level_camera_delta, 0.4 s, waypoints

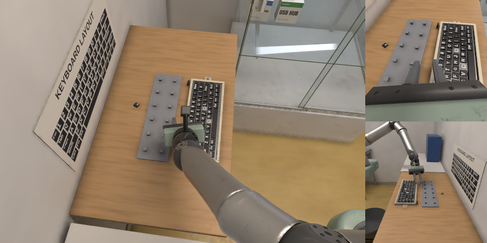R -12 746 426, -10 61 79, 99 0 13, 27. Base. Camera 1652, -1 87 49, 100 1 0

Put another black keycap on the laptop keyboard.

R421501548490451496500 B500500500
